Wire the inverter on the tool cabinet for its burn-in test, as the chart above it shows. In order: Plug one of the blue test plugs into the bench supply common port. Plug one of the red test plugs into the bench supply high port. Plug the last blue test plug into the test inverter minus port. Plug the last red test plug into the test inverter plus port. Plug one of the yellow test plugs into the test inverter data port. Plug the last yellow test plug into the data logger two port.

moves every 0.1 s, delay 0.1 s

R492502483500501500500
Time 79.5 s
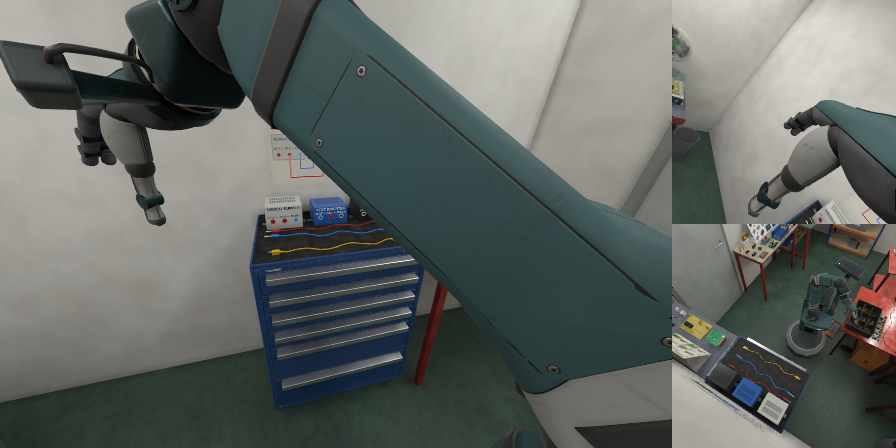C525 R442518312458589519423454544096t515488623i521606624m504606625e549545255 E474523

Rm500498500
R494500483i498500500m500481499
Ri496500500m500456485
Ri495500500m501445462
Rm502458456
Ri498500500m502481468
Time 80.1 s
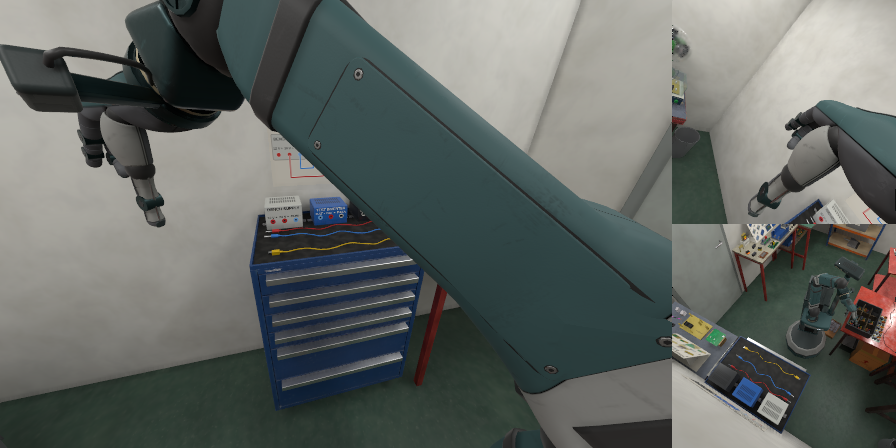C525 R442518312458589518423454545081t515488623i518606624m504562610e549545255 E474523

Rm501495486
Rm501499494
Rm500500496
R493497483m500500497
R493491483e483487509
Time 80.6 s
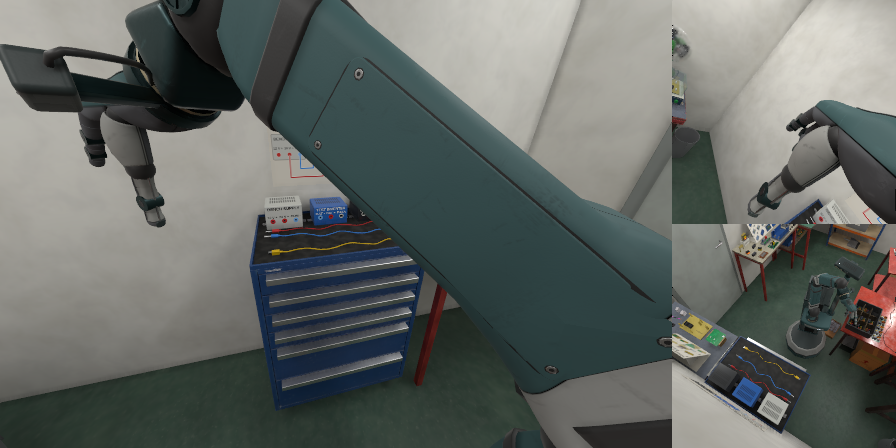C525 R442518312458589518423454545072t515488623i516605624m506543576e549545255 E474523

R492485483e482478509
R491479484e480474510
R492476483e478474511
R491479484e479475511
R491481483e480475510
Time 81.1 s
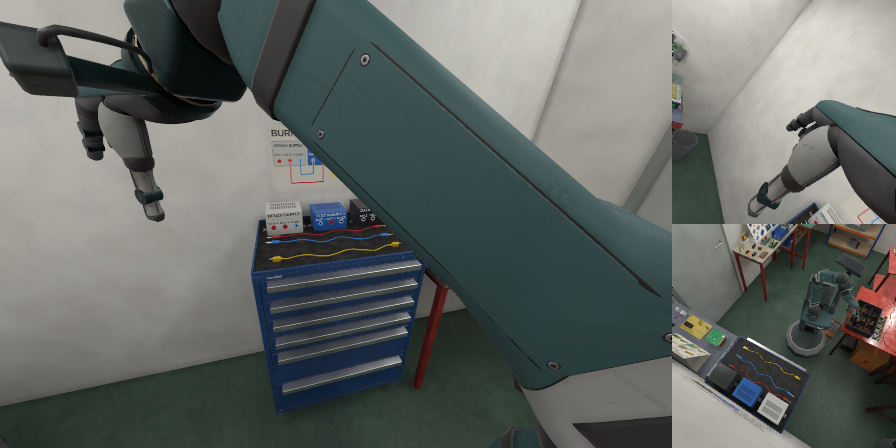C525 R442516312457589518423454545072t515488623i516605624m506543575e548545255 E474523

R492482483e482476509
R492483483e483476509
R492488483e486477507
hold
hold
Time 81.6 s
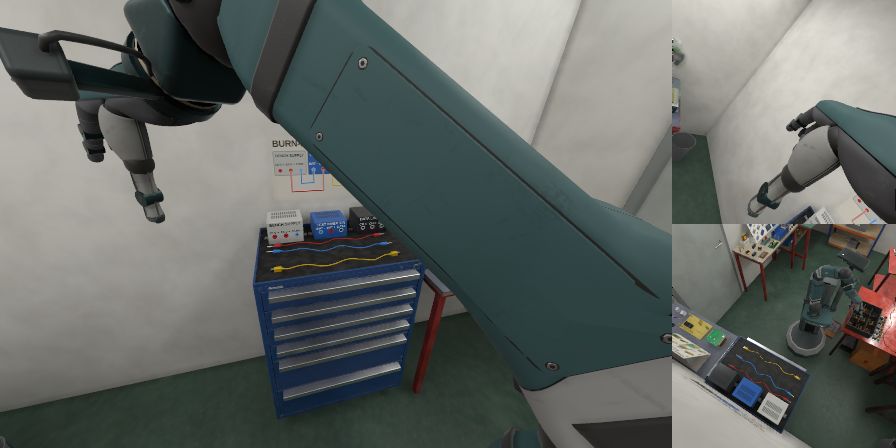C525 R442517312458589518423454545072t515488623i516605624m506543575e549545255 E474523

hold
hold
hold
B500500499
B500500490
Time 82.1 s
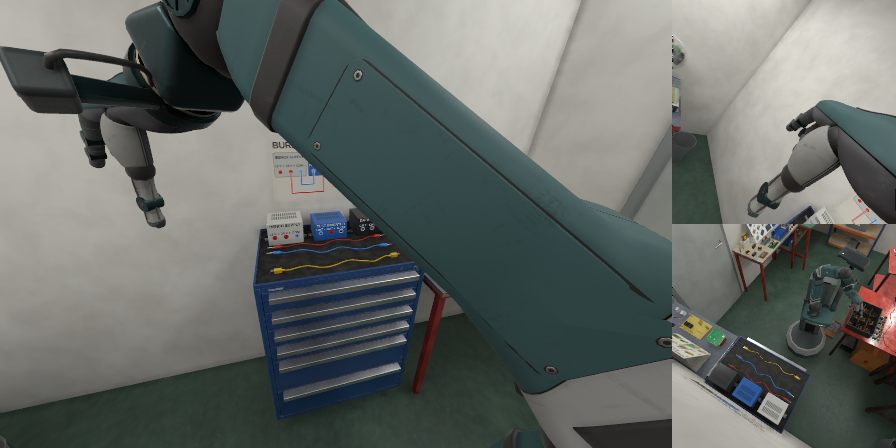C525 R442518312458589518423455545072t515488623i516605624m506543575e549545254 E474523

B500500475
B500500460
R495499482 B500500447
B500500438
R495498482 B500500433
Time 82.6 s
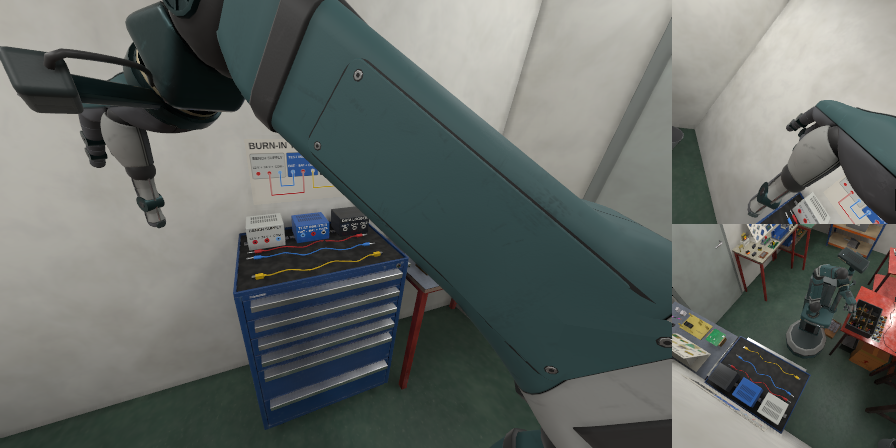C525 R442518312458589518423455545072t515488623i516605624m506543575e549545255 E474523

B500500431
B500500434
B500500442
B500499453
B500499467
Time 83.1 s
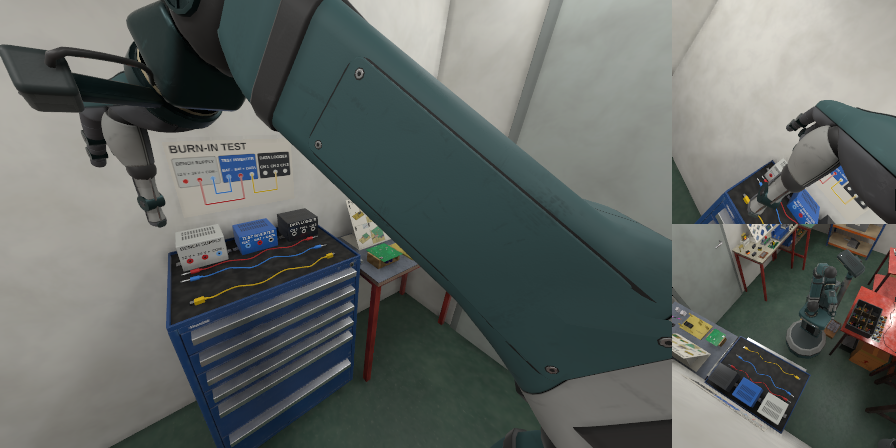C525 R442518312458589518423455545072t515488623i516605624m506543575e549545254 E474523

R495499482 B500499483
R496499484 B503499493
R498499486 B511499489
B522499479
R506499504 B533498468
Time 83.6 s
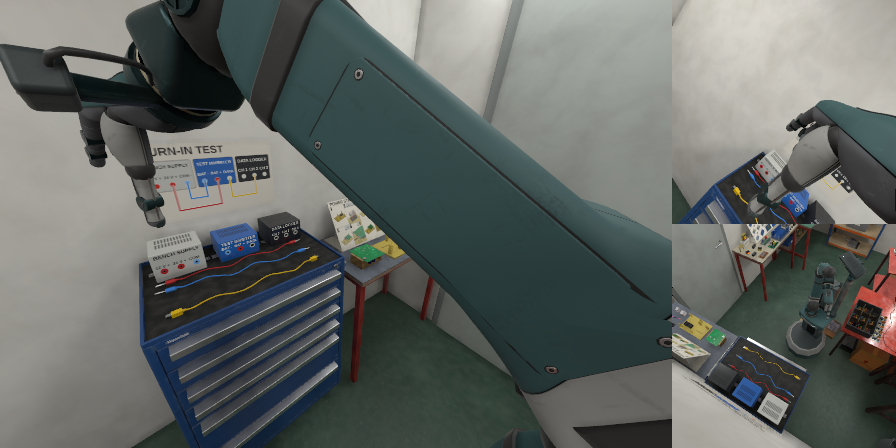C524 R442517312459589519423454544072t515488623i516605624m506543575e552545260 E474523

R516498519 B542498459
B551497451
B558497443
B562496437
B565496433
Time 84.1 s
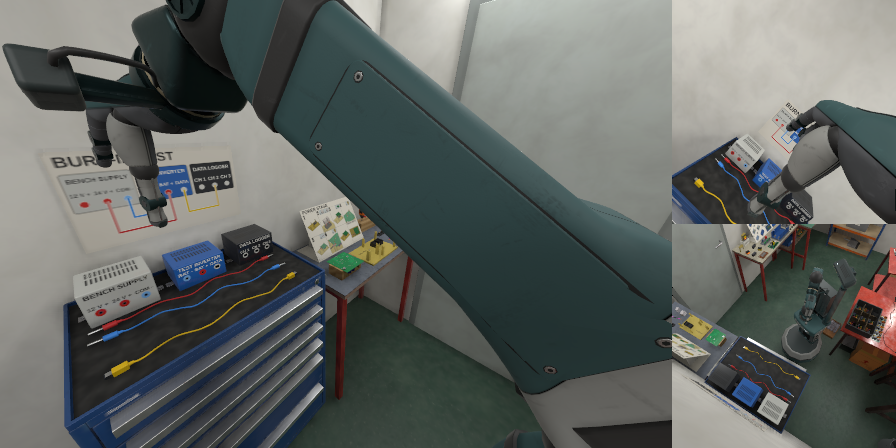C523 R442516313457588520425453546072t515488623i516605624m506543575e547544262 E474523

R466511497501499496500 B565496432
R480507495 B565496432
B562496435
B558496440
B551497446
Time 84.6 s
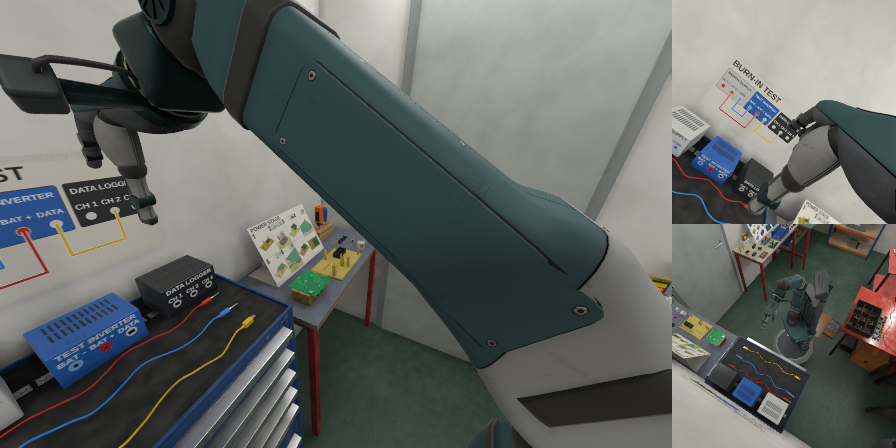C523 R438517315459589520423455545072t515488623i516605624m506543575e546543266 E474523

B542497456
B534498466
R504499501 B524499479
B512499491
R499500495
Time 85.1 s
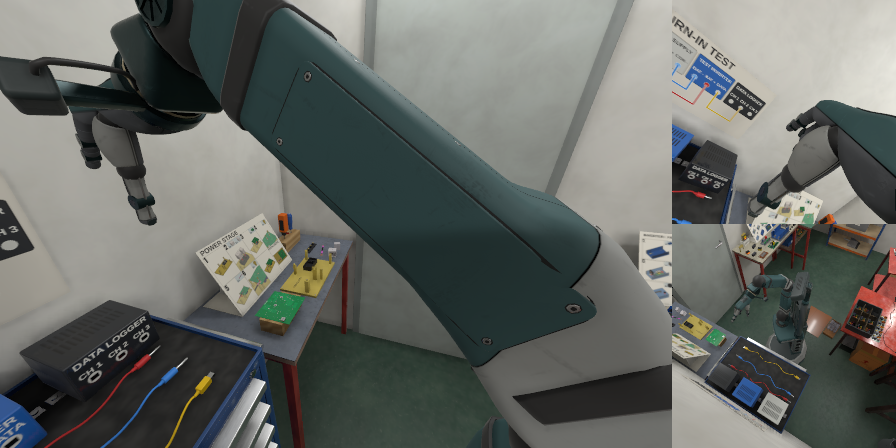C524 R437517315458589519423454545072t515488623i516605624m506543575e541543264 E474523

hold
hold
hold
hold
hold
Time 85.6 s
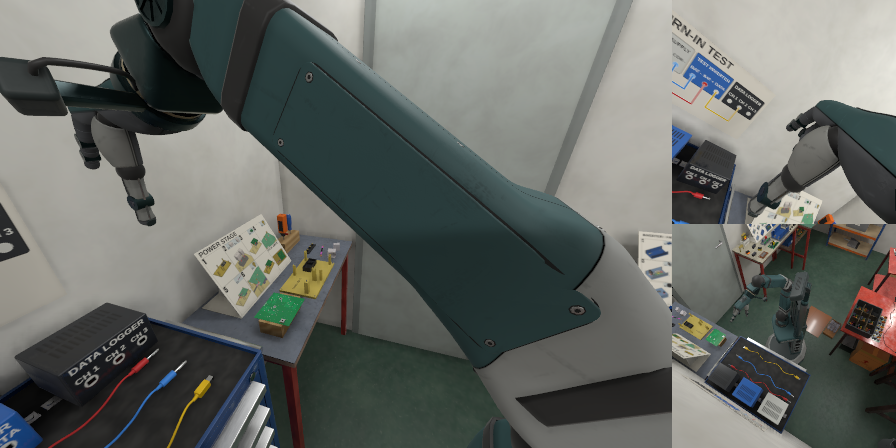C523 R437517315458589519423454545072t515488623i516605624m506543575e541543264 E474523

hold
hold
hold
E506502
E525508
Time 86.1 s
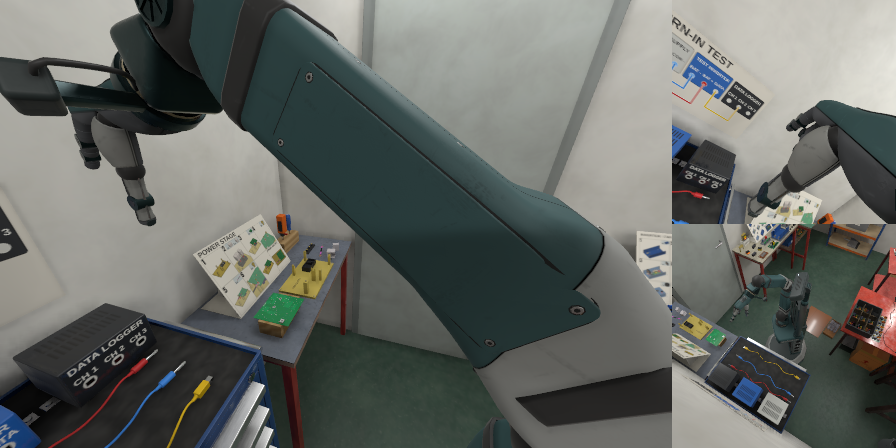C523 R437517315458589519423454545072t515488623i516605624m506543575e541543265 E474523

E554518
E587529
E616538
E638545
E651549
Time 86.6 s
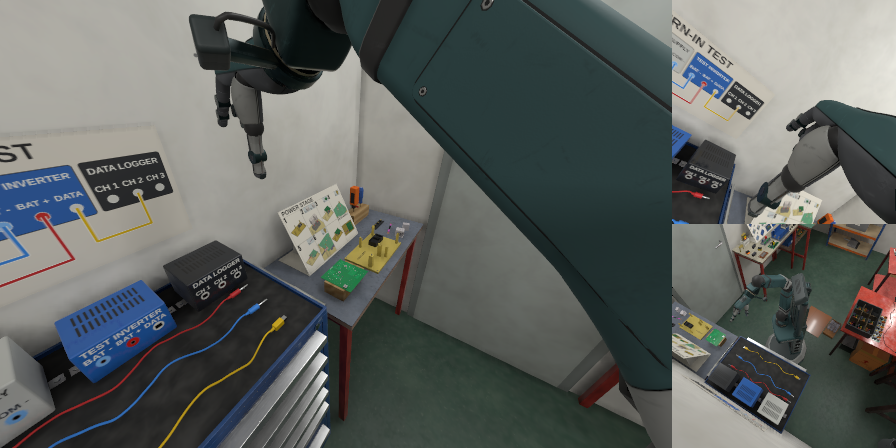C531 R476514334469589534446454571072t515488623i516605624m506543575e553540247 E497531

E655551
E650549
E634544
E610536
E579526
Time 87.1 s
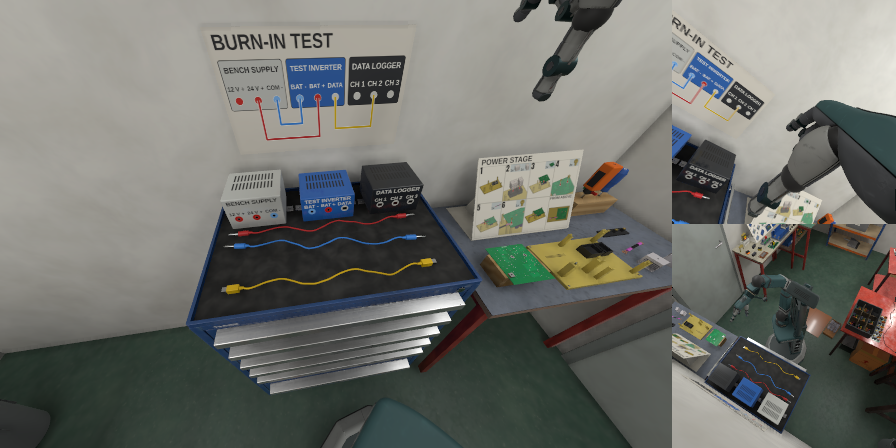C546 R561508322503589546514454588072t515488623i516605624m506543575e552534206 E543546

E546515
hold
hold
hold
hold
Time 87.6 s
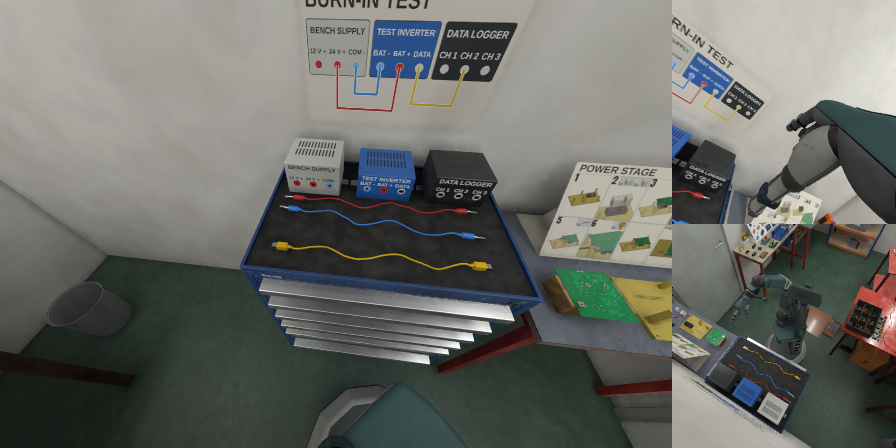C550 R580506308513589544532454583072t515488623i516605624m506543575e546533197 E555550

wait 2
R491512513500498503500t500506502i500494502
R480525526500495505500t500512501i500489501
R470535532499493507500t500511501i500488501
R462540530499493509500t500511500i500489500
R457544526498493510500t500510500i500489500
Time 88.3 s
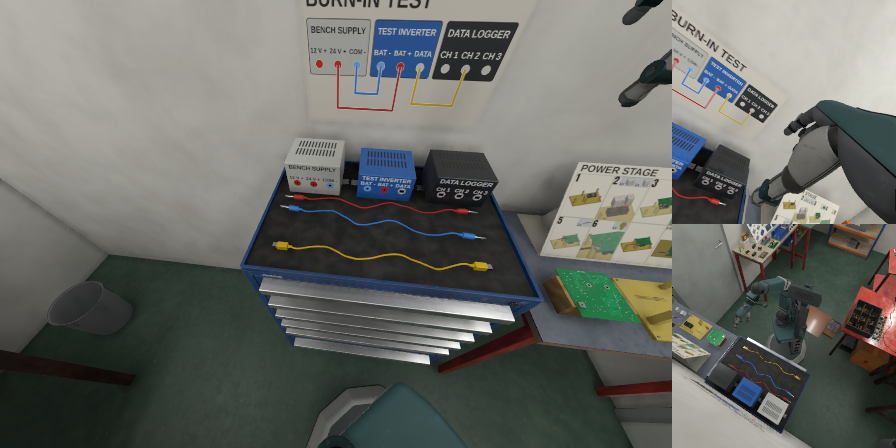C550 R572516316504590544530457585056t515498625i516594626m506543575e547532197 E555550

R454545522498493510500t500512500i500488500
R454544518498494510500t500512500i500489500
R454545514497494509500t500511500i500489500
R455545515497495509500t500510500i500488500
R455545518497495509500t500509500i500489500
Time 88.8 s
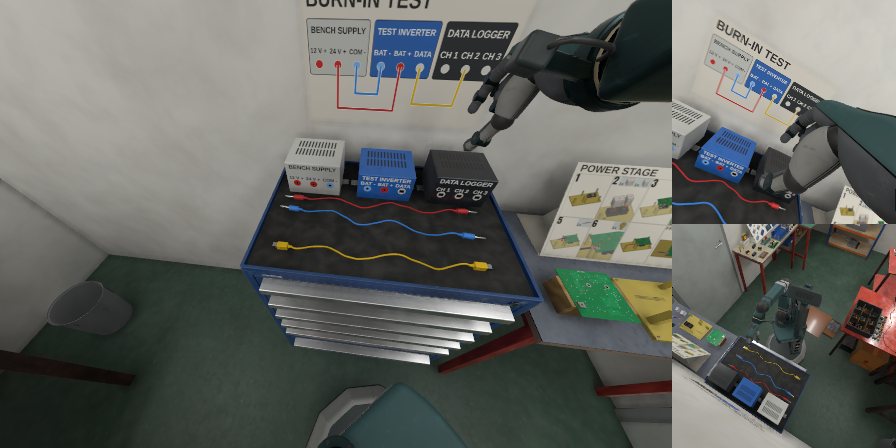C550 R549540328484591539526466590032t515514625i516578626m506543575e550532197 E555550

R455545521496496509500t500509500i500495500
R455546523495496509500t500503499i500495499m500500499
R455546524495497509500t501514496i502483495m500500497
R455546525496498508500t500503499i500496499m500500499
R455545525496498508500t501512497i501490497m500500498
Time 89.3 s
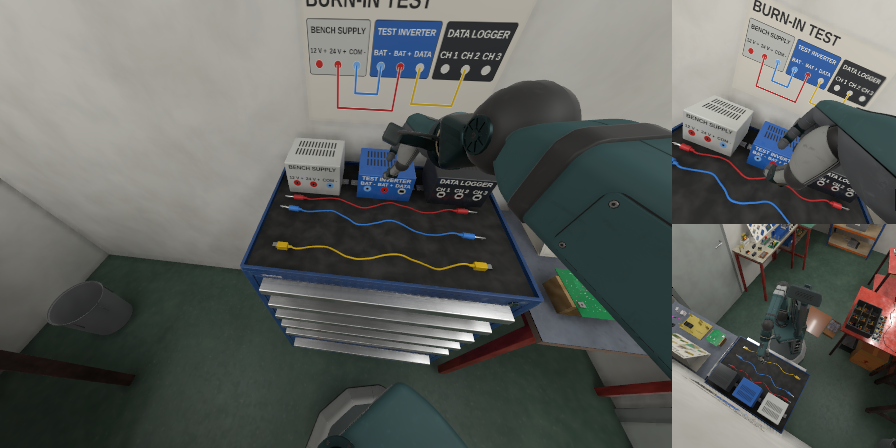C550 R525565339467589530525477594012t516526624i516563624m506543573e551531208 E555550

R455545525495499508500t500498501i499505502m500500501
R456545524495499508500t499496502i498508502m500500502
R456545524495499507500m500500502
R459543523495500506500
R463540521496500506500i500502500
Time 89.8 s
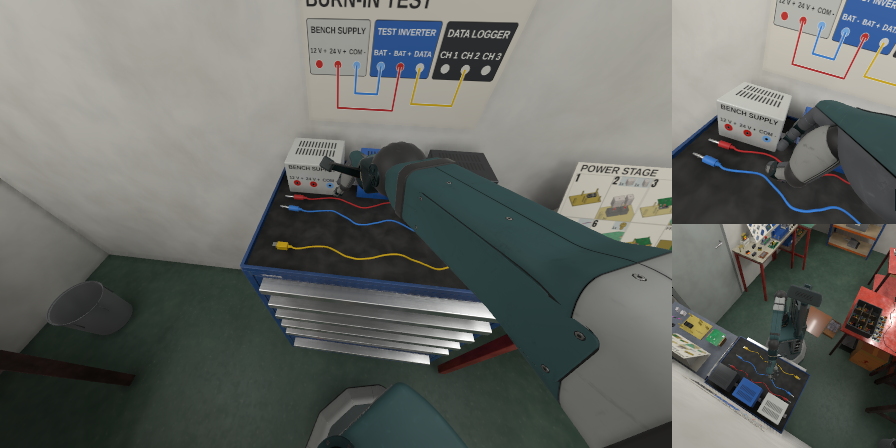C550 R501589353454587521525490596012t515528624i515565625m506543574e546533230 E555550

R468534517497501505500
R473529514497501505500
R479523512498501504500
R485517509498500502500
R492509504499500501500
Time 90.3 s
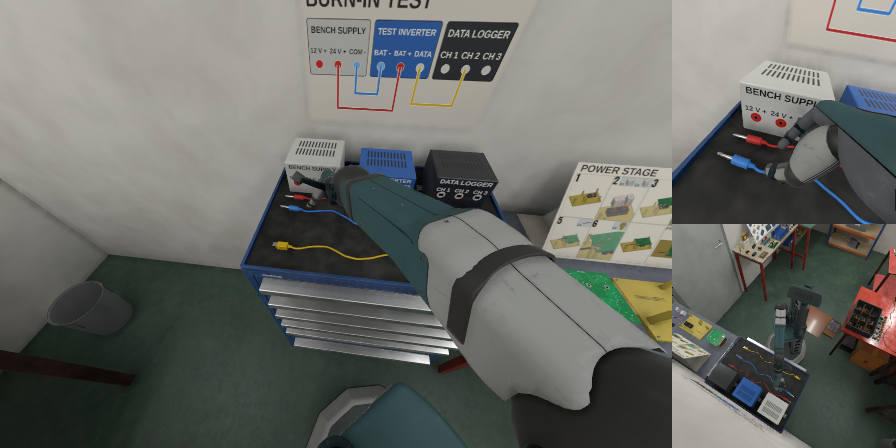C550 R485607362447584515526499596014t515526625i515567625m506543574e538539246 E555550

hold
hold
hold
R490505500500499501500
R480510500500498502500
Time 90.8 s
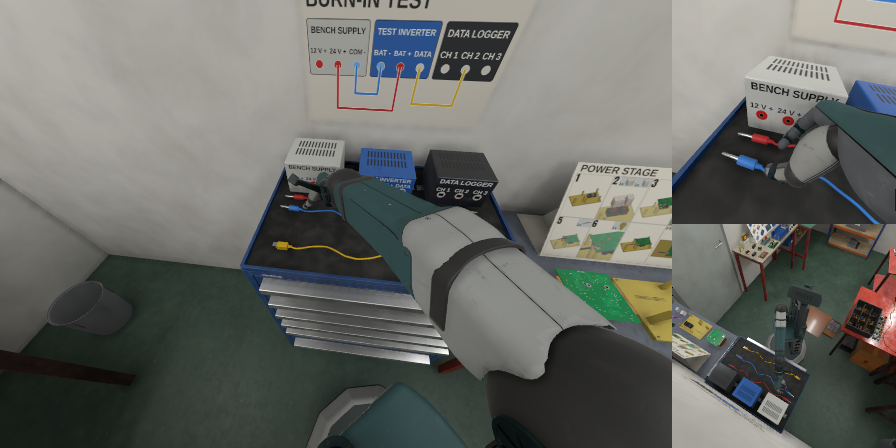C550 R483609363447583515526500596014t515526625i515567625m506543574e537541248 E555550

R478512501501498502500
R481511501501498502500
R488510500
R494511499
R498507499
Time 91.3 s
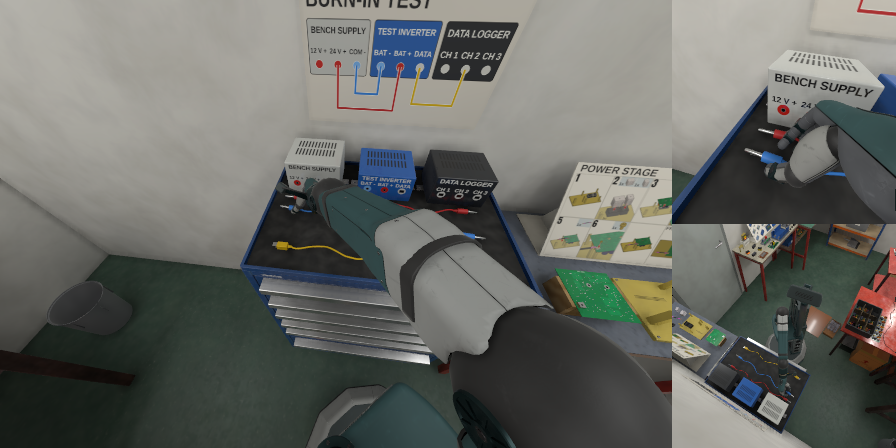C550 R474615363444582514523500597014t515526625i515567625m506543574e533543252 E555550

hold
Rt500506500i500496500
hold
R500501500i500496500
Rt499506499i500496500
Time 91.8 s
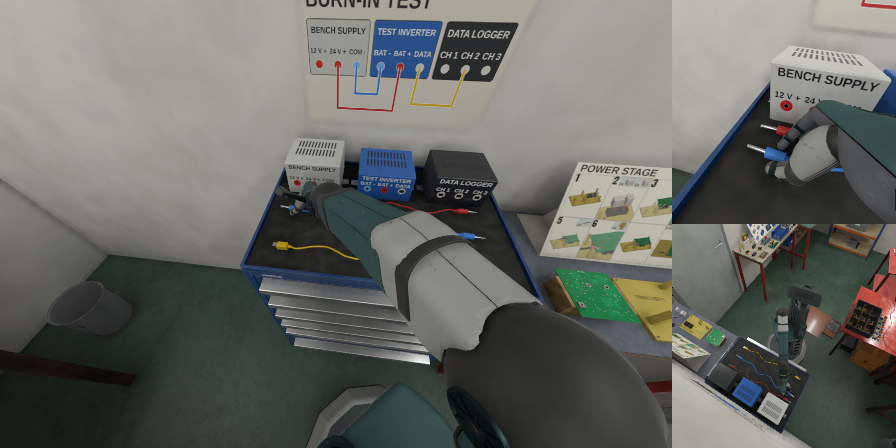C550 R473617363444582513523500597009t516530625i515565625m506543574e533544252 E555550

Ri500496500
Rt499505500i500496500
Rt499500500i500499500
Rt500504499i501495499m500500499
Rt500508497i502491497m500500497
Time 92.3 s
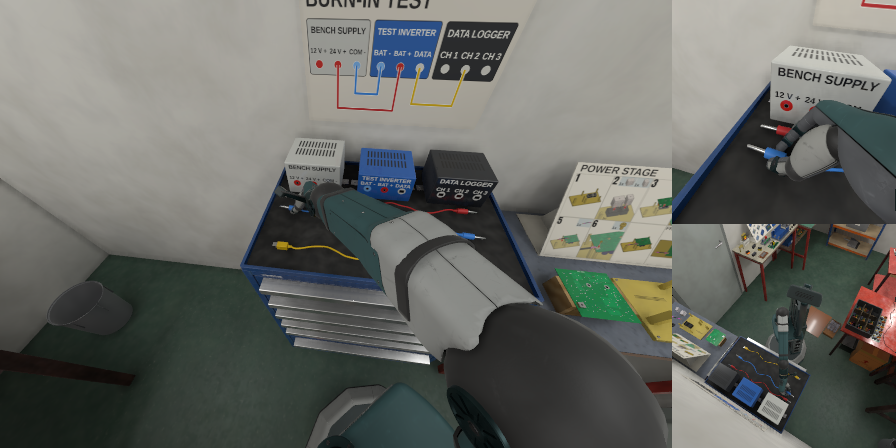C550 R473617363444581513523500597003t516534625i515561626m506543574e532544252 E555550

Rt500512496i502488496
Rt500510497i501490497m500500497
Rt499507498i500494498m500500497
Rt499505499i500495499m500500497
Rt500507498i501494498m500500497
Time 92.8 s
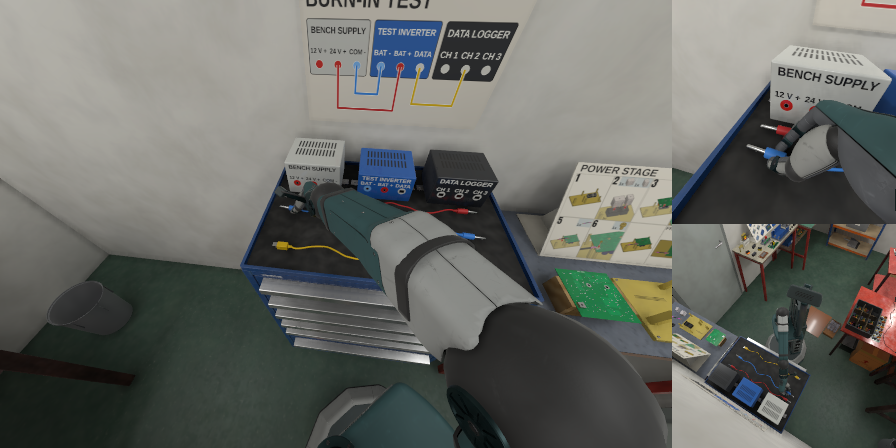C550 R473617363444582513523500597002t516535624i516560625m506544570e533544252 E555550

Rt500508498i501492498m500500497
R500499500t500511496i502489496m500500497
R501491498499501501500m500500497
R502483496498502502500t500510497i501491497m500500497
R507484496495507506500t500507498i501493498
R511491497492513510500m500501498
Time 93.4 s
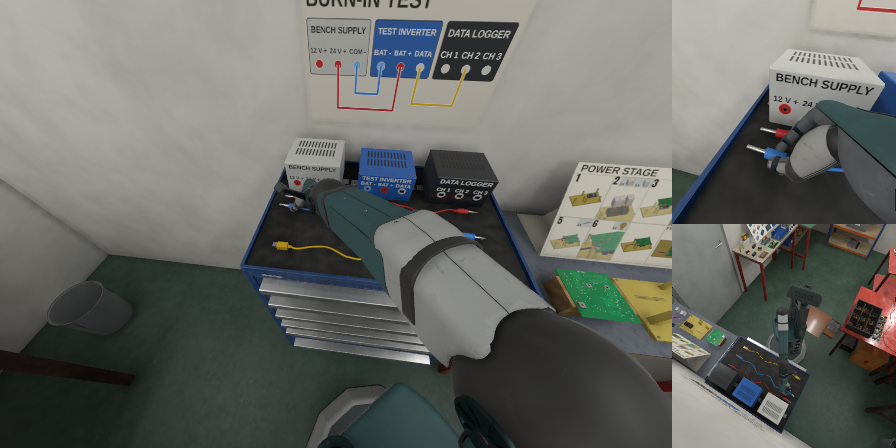C550 R473613362443581513525502597001t516535624i516560625m507544565e533543250 E555550

R513496497490516513500i501493498
R514498497489518513500
R515498498489518514500
R515499498490519513500
R514499497490519513500
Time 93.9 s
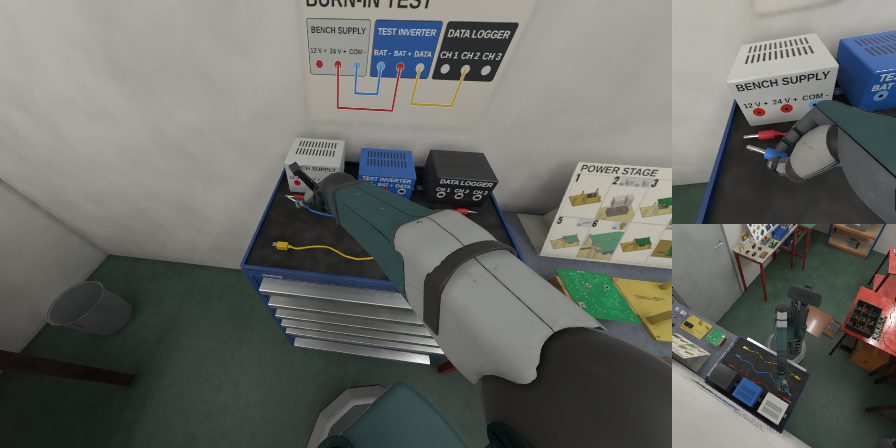C550 R480610361430569519549527583002t516535624i516560625m507545563e536540247 E555550

R514499496489519513500
R514499497490519513500
R515499497490519512500
R515499497490519512500
R514499496490520512500
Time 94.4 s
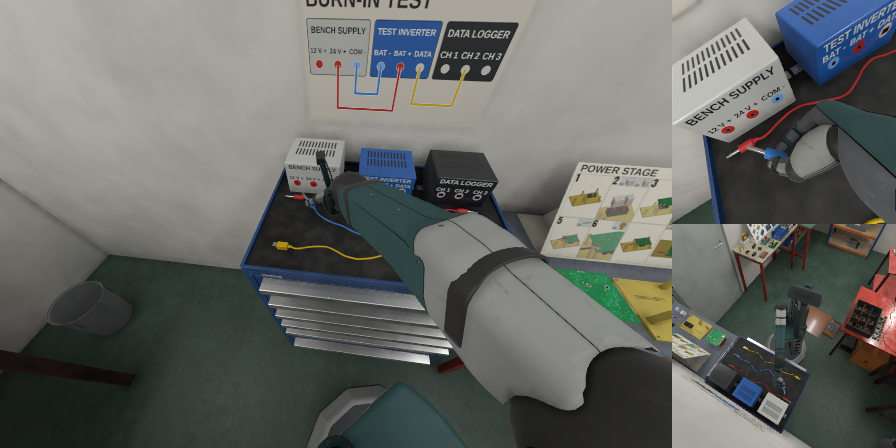C550 R488609359424554536564557550002t516535624i516560625m507545563e539539244 E555550

R513498496490520512500
R513498497491520511500
R512499498491520511500
R511500498492519510500
R508501502493516508500
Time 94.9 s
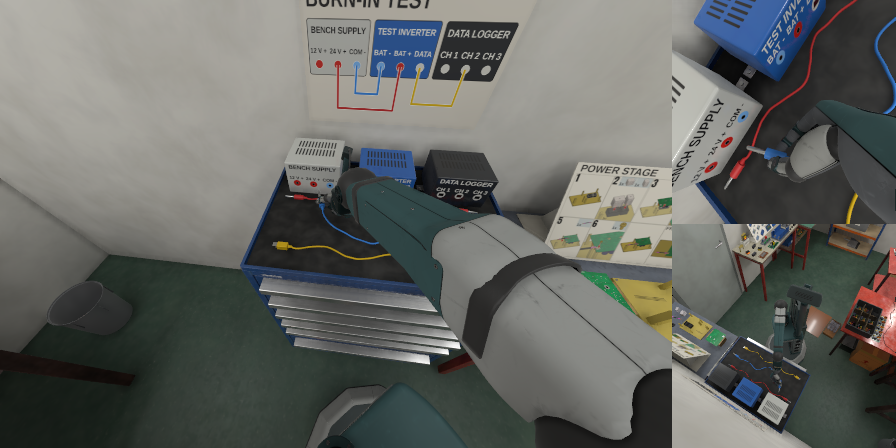C550 R494608358429546554563576517002t515535624i516560625m507545563e540538242 E555550

R505502505494514507500
R502504506495511505500t502507498
R501504506496508504500
hold
R501500501500501501500
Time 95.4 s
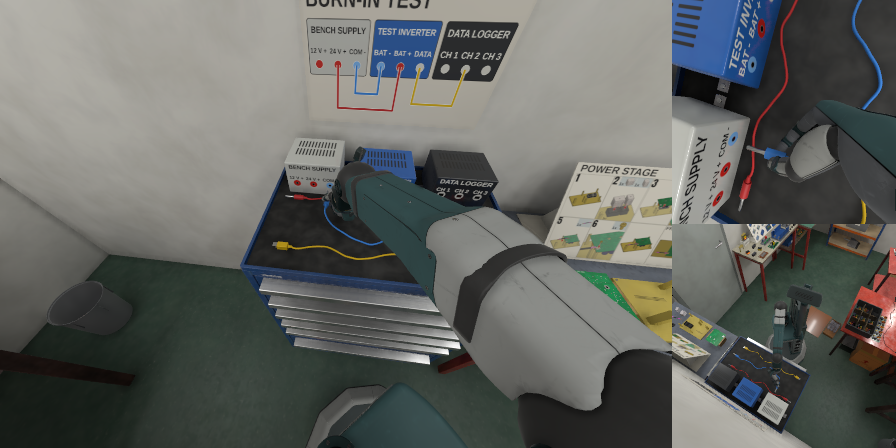C550 R497609361439544566554584494002t516535624i516560625m507545563e539539245 E555550

hold
R500500500500500500500
hold
R500500504499503501500
R500499509498505503500
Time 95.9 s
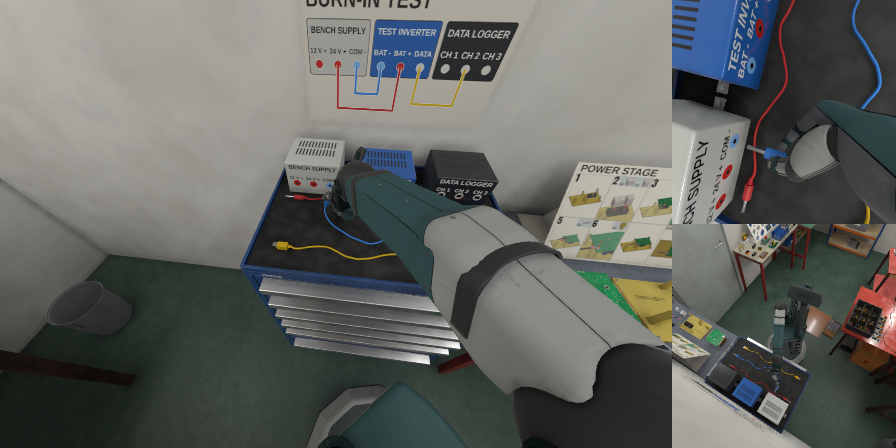C550 R497609361439544566553584494002t516535624i516560625m507545563e539539245 E555550

R500500510499504502500
R501500508
R501499506
R501499506
R501499505
